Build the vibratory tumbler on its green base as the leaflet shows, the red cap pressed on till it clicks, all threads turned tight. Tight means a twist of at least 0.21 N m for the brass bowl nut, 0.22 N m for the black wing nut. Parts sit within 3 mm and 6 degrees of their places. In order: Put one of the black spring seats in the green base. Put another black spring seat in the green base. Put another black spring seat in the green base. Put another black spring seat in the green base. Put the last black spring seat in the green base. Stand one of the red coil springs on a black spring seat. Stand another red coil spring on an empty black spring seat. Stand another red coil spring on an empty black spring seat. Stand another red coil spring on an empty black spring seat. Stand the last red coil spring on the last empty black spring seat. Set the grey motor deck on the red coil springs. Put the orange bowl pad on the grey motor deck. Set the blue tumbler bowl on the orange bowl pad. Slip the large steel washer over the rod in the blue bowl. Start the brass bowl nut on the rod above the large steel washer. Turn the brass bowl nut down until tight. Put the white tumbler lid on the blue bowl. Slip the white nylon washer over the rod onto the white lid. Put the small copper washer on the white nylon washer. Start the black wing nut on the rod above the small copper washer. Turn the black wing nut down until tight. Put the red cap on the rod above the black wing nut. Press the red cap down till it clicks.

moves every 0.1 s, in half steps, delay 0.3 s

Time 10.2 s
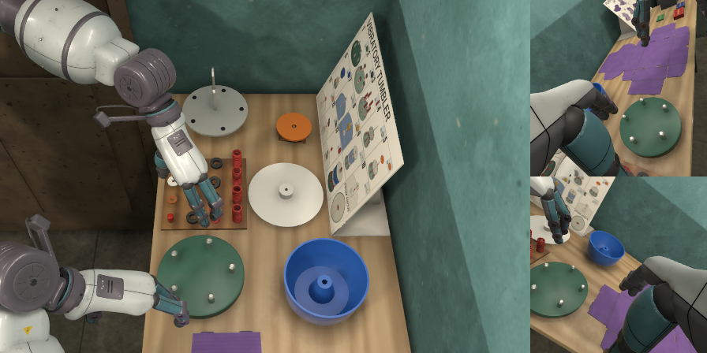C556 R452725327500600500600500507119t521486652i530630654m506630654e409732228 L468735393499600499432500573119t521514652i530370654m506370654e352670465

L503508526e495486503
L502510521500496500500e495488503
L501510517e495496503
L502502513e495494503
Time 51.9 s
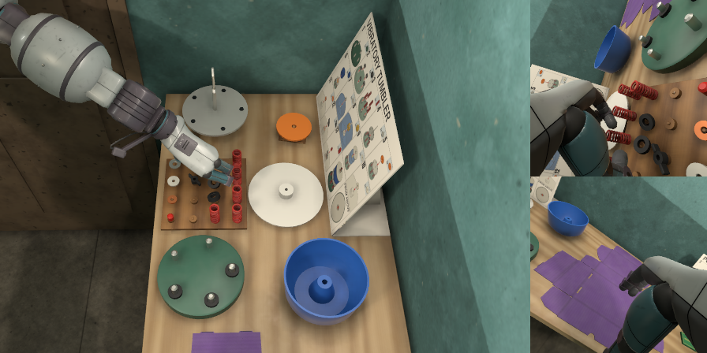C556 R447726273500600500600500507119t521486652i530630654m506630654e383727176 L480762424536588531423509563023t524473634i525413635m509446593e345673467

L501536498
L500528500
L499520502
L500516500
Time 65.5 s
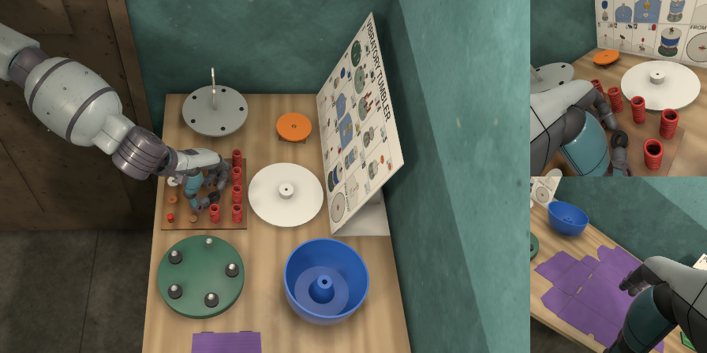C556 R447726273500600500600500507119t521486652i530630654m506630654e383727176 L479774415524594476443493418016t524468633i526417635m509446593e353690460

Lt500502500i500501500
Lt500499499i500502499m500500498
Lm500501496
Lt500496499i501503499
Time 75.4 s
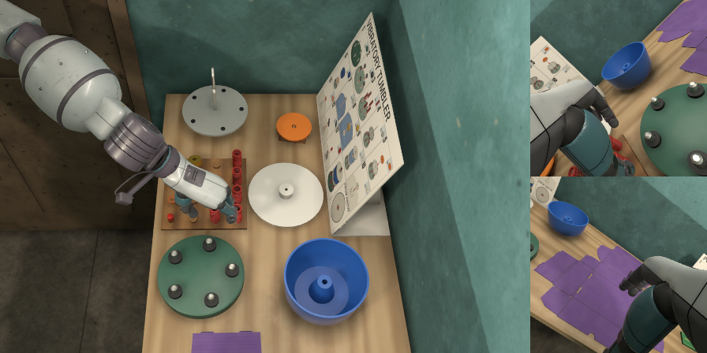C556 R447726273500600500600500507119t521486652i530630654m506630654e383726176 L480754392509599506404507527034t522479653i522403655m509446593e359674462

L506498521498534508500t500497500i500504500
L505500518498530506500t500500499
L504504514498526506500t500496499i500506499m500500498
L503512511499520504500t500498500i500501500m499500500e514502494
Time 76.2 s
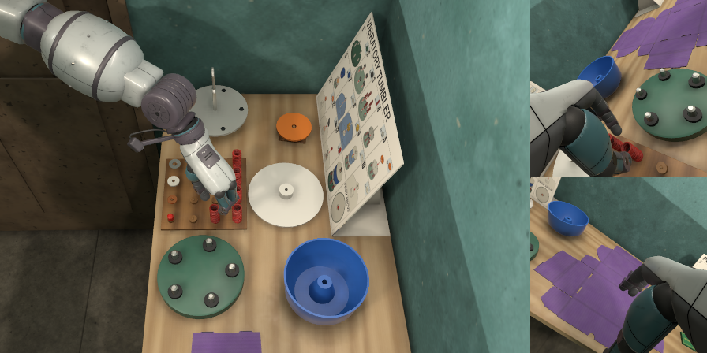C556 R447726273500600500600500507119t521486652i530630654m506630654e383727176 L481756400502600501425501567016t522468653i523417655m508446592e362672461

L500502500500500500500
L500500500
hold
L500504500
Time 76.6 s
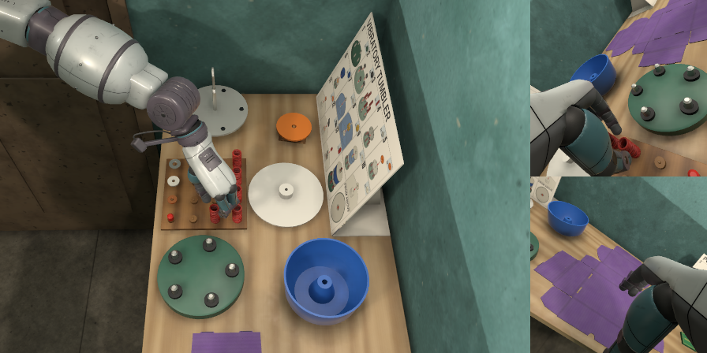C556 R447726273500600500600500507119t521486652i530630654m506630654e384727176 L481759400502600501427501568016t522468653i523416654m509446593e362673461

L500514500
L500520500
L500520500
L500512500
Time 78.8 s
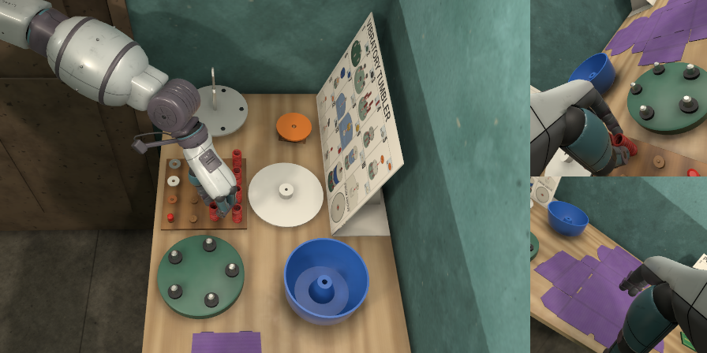C556 R447726273500600500600500507119t521486652i530630654m506630654e384727176 L481758400502600501427501568006t522460652i524423654m509446583e362673461

L502470411m500499498
L502482398
L502488396t502485496i503515495
L501496402
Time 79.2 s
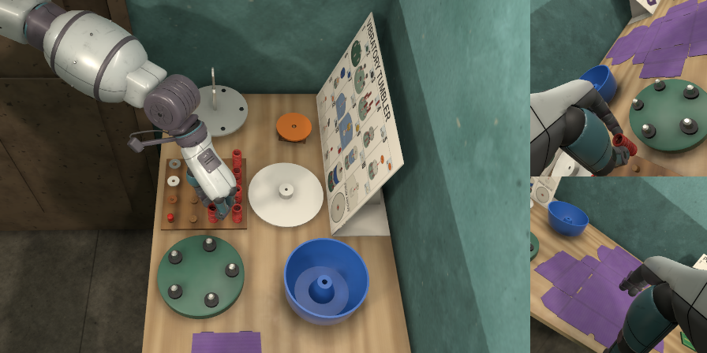C556 R447726273500600500600500507119t521486652i530630654m506630654e383727176 L481750389501600500427501569006t522460652i524423654m509445580e367670459

L499498408e544504472
L499500416i502515495e542502473
L501500427e537504476
L499504441
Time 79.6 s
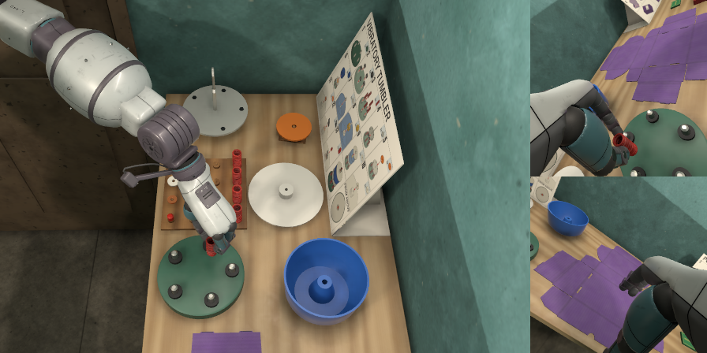C556 R447726273500600500600500507119t521486652i530630654m506630654e383727176 L481748368501600500427500569006t522460652i524423654m509444579e376672454

L499502454
L501506471t501490498i501510498
L500512485t501495499i500505499
L499508496
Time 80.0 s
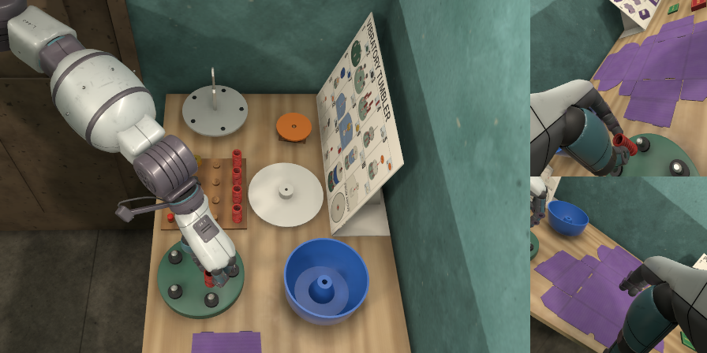C556 R447726273500600500600500507119t521486652i530630654m506630654e384727176 L482748353501600500427500569006t522460652i524423654m509444579e383673449

Li501506498
hold
hold
L500504500
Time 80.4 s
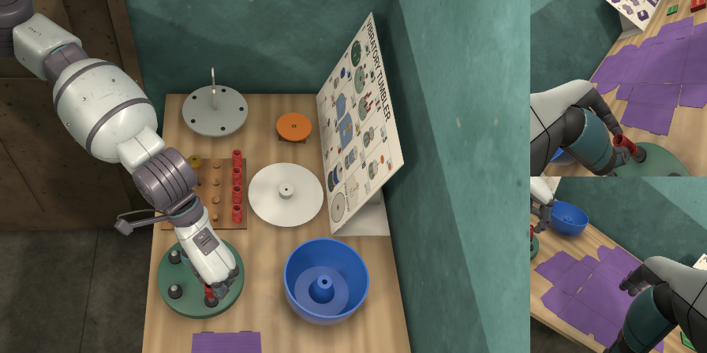C556 R447726273500600500600500507119t521486652i530630654m506630654e384727176 L481750350501600500427500569007t522461653i523422655m509445579e384674448

L500508500
L500512500
L500514500
L500518500
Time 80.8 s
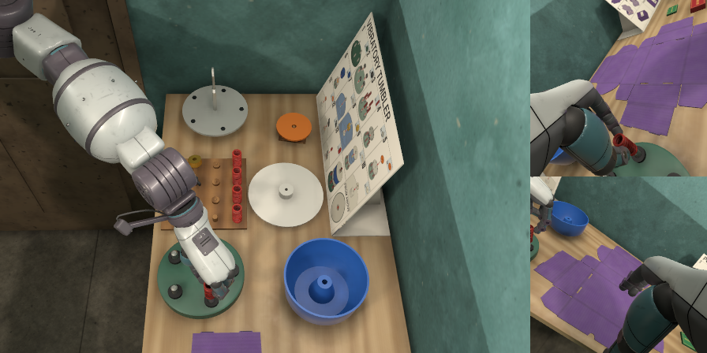C556 R447726273500600500600500507119t521486652i530630654m506630654e383727176 L481750350501600500427501569007t522461653i524423654m509445579e384675448

L500520500
L500520500
L500516500
L500508500
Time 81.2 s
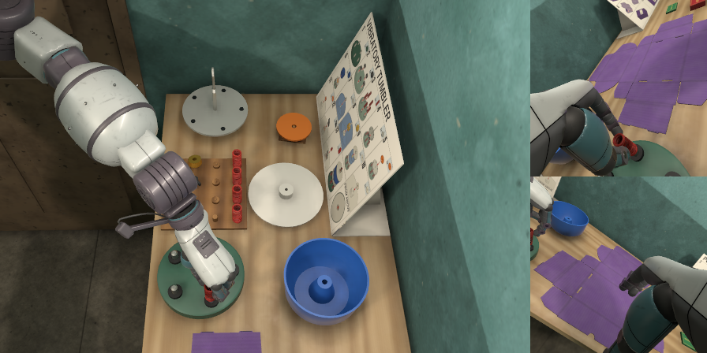C556 R447726273500600500600500507119t521486652i530630654m506630654e383727176 L481754350501600500427501569007t522461653i524423654m509445579e384676447

hold
hold
Lt500496499i500505499
Lt500499500i500502500
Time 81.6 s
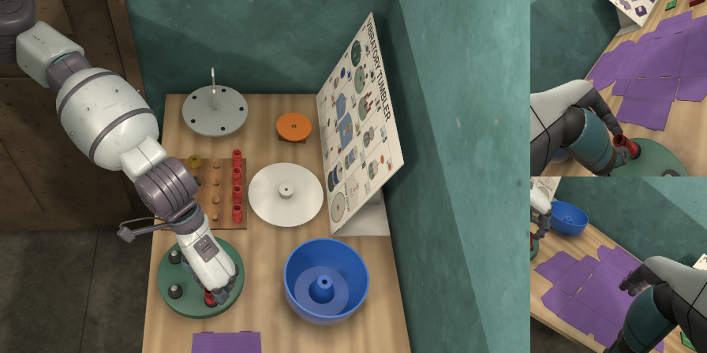C556 R447726273500600500600500507119t521486652i530630654m506630654e383727176 L481756350501600500427501569007t522461653i524423654m509445579e384677447

Lt500501500i500499500
hold
Lt500501500i500499500
Li500499500
Lt500503500i499497500
Lt500504500i499496500
Lm500500502
Lt500503500i500498500m500501507
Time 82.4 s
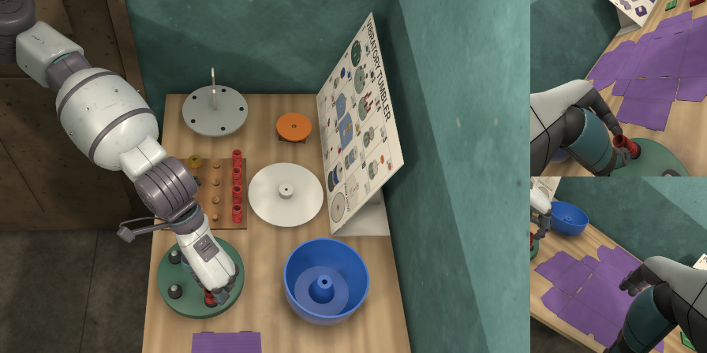C556 R447726273500600500600500507119t521486652i530630654m506630654e383727176 L481756350501600500427501569010t522463653i523421655m509445579e384677447

Li500499500m500500507
Li500499500m500500507
Lm500500503
L500490500m500500503
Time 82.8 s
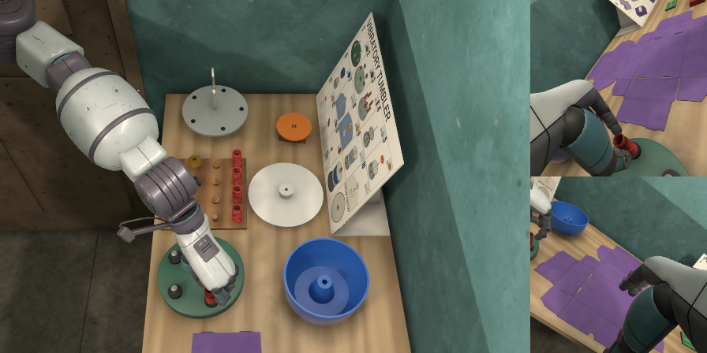C556 R447726273500600500600500507119t521486652i530630654m506630654e383727176 L481756350501600500427501569016t522467653i523417655m509445583e384677447

L500480500m500500503
L500466500e501480504
L499462504m499500503
L505466525
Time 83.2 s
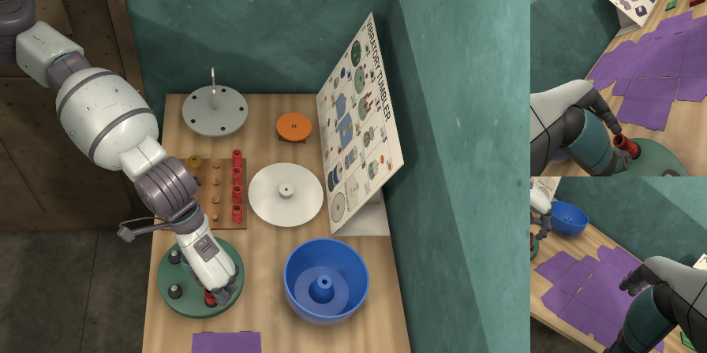C556 R447726273500600500600500507119t521486652i530630654m506630654e383727176 L482755350501600500427501569017t521468653i523416655m509445588e384677447

L512482550m500500502
L520500579m500500502
L523512595500500500500e471494520
L525516604e471492520
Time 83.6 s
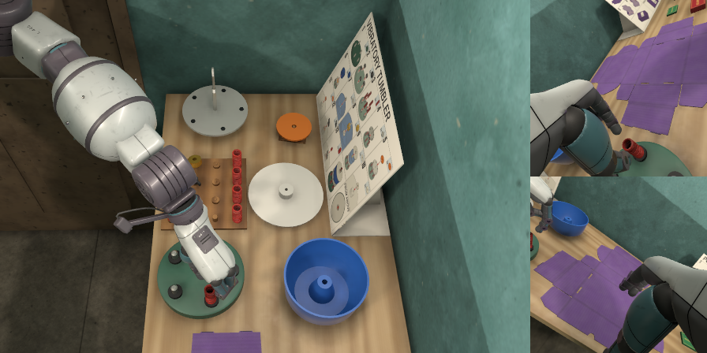C556 R447726272500600500600500507119t521486652i530630654m506630654e383727176 L482748353501600500427501569017t522468653i523416655m508445591e382673450

L525514602
L524518599502498501500
L523516595
L522514586
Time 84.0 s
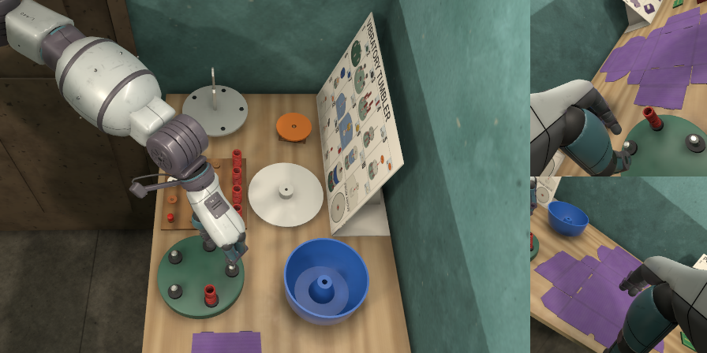C556 R447726273500600500600500507119t521486652i530630654m506630654e383727176 L487750374501600500427501569017t522468653i523416655m508445593e376672454

L517514574
L515516555e495502503
L509522538e500502500
L506522521
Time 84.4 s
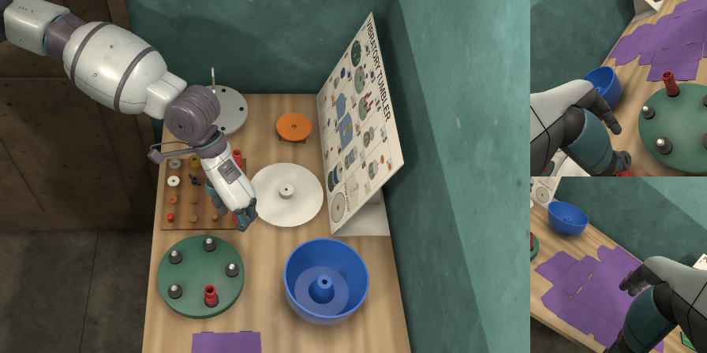C556 R447726273500600500600500507119t521486652i530630654m506630654e383727176 L492753393501600501427500568017t522468653i523416655m508445593e372674455

L501520509
L499512502
hold
hold
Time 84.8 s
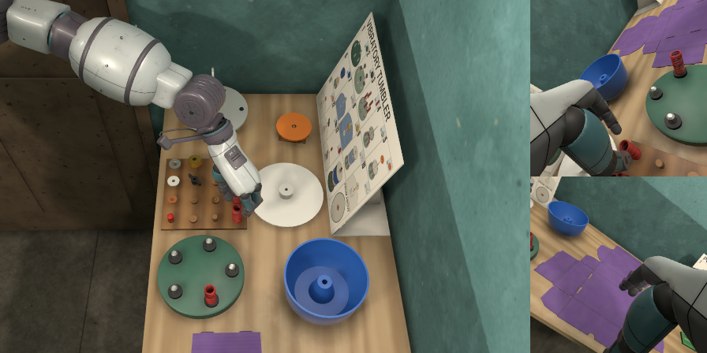C556 R447726273500600500600500507119t521486652i530630654m506630654e384727176 L493757400501600501427500568017t522468653i523416655m508445593e373675455

L500500500
L500502500
L500512500
L500520500499500498500
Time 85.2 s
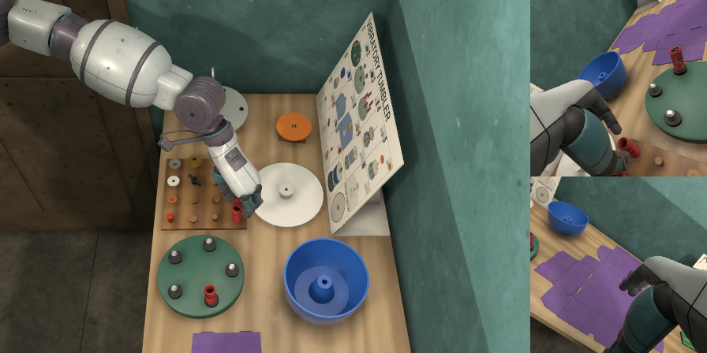C556 R447726273500600500600500507119t521486652i530630654m506630654e384727176 L493758400501600501427500568017t522468653i523416655m508445593e373676455

L501520498
L500516500
hold
hold
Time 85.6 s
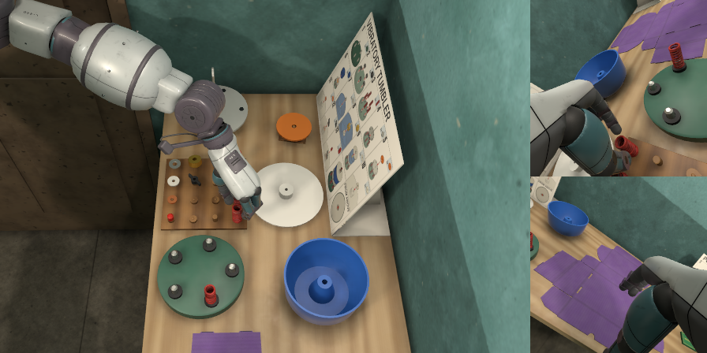C556 R447726273500600500600500507119t521486652i530630654m506630654e384727176 L493762400502600501427501568017t522468653i523416655m508445593e372677455

hold
hold
Lt500499500i500501500
Lt500495500i500505500
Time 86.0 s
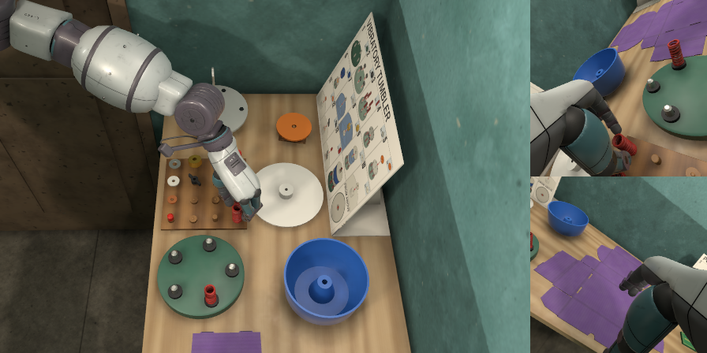C556 R447726273500600500600500507119t521486652i530630654m506630654e384727176 L493763400502600501427501568017t522468653i523416655m508445593e372678455

Lt500492500i501508500
Lt500499500i500501500
Lt500494499i501506499m500500498
Lt501488497i502512497m500501496
Lt502482495i503517495
L500492500m500500496
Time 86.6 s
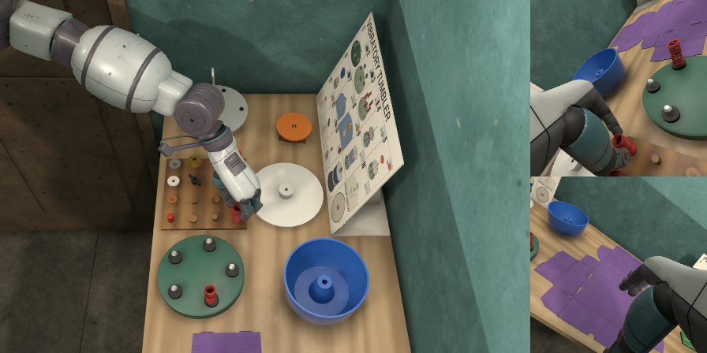C556 R447726273500600500600500507119t521486652i530630654m506630654e384727176 L493763400502600501427501568010t522463653i523421655m508445593e372678455

L500482500i502516495m500500496
L500468500m500500496
L497460497m500500496
L487456479m500500496
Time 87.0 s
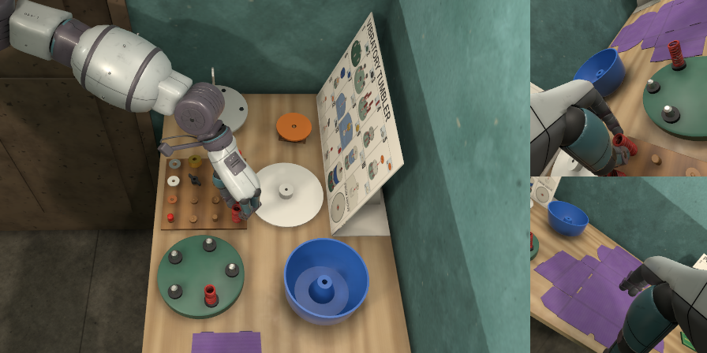C556 R447726273500600500600500507119t521486652i530630654m506630654e384727176 L493761400502600501427501568006t522460653i524423654m508446587e372677455

L473458458e491474510
L457464435m500500496e488474511
L445472420e486480510
L439484412499502502500e489490507
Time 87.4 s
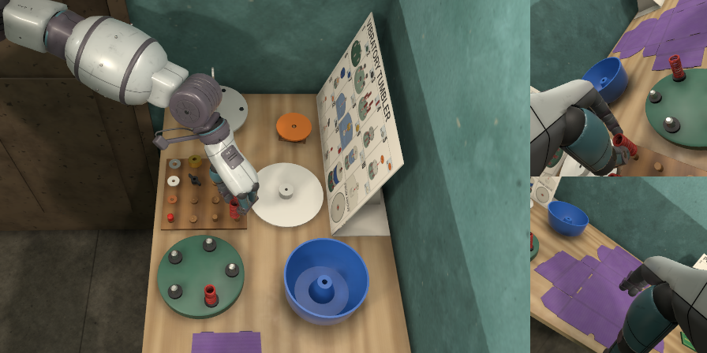C556 R447726273500600500600500507119t521486652i530630654m506630654e383727176 L490752396502600501427501568005t522460653i524423654m509446583e370673457

L440486410m500498498e494494505
L440494410e498498501
L442498415e502502499
L448498423
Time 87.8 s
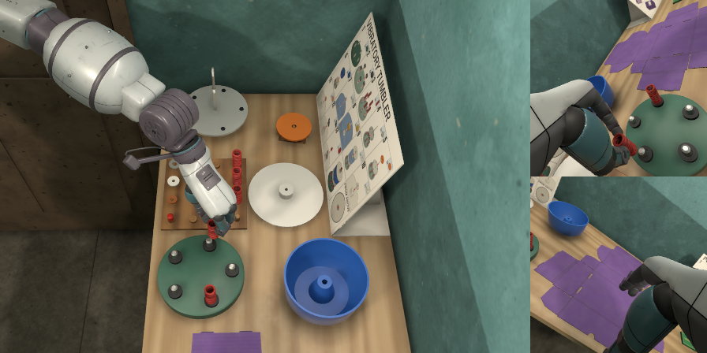C556 R447726273500600500600500507119t521486652i530630654m506630654e383727176 L478748378502600501427501569006t522460653i524423654m509445579e368670459

L453504433
L464500445
L471502458
L481508473
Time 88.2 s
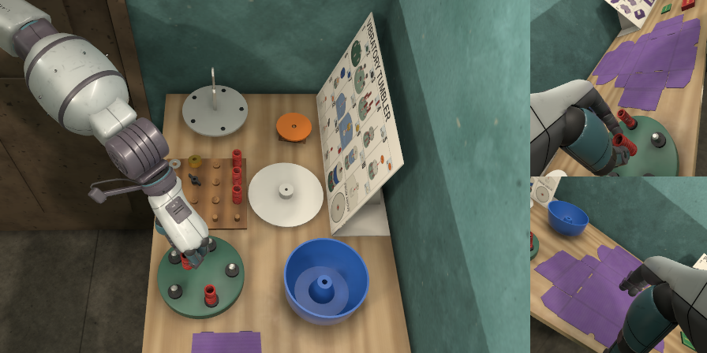C556 R447726273500600500600500507119t521486652i530630654m506630654e384727176 L467748361502600501427501569006t522460653i524423654m509444578e368671458

L490512486
L495510494
hold
hold
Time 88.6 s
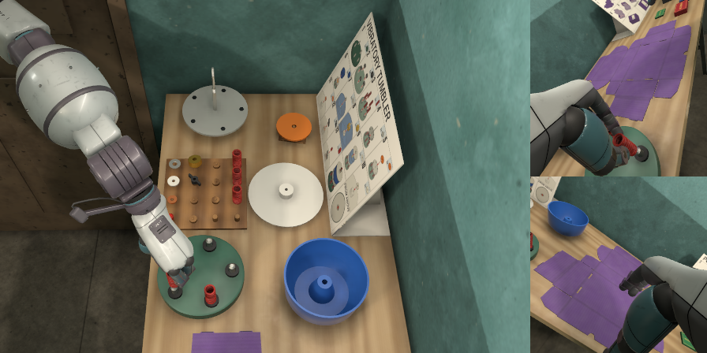C556 R447726273500600500600500507119t521486652i530630654m506630654e384727176 L463749355502600501427501569006t522460653i524423654m509444578e369673457

hold
L500502500
L500508500
L500512500
L500514500
L500518500
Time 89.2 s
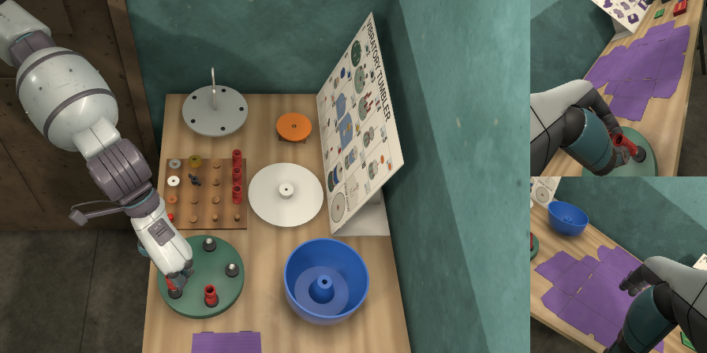C556 R447726273500600500600500507119t521486652i530630654m506630654e384727176 L463750355502600500427501569006t522460653i524423654m509444578e369673457

L500522500
L500520500
L500514500e502500499
L500508500e502496499
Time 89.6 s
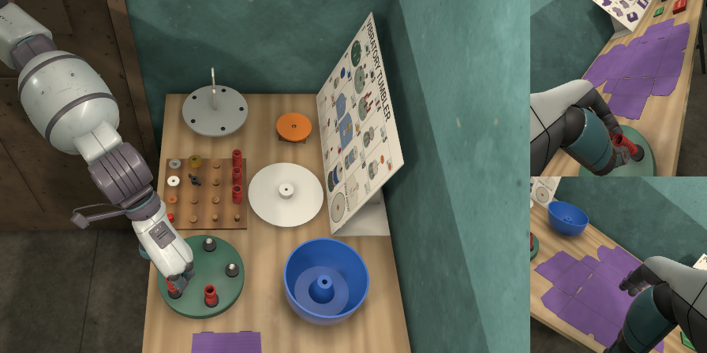C556 R447726273500600500600500507119t521486652i530630654m506630654e384727176 L463754355502600501427501569006t522460653i524423654m509444578e370675457

hold
hold
hold
Lt500492498i501508498
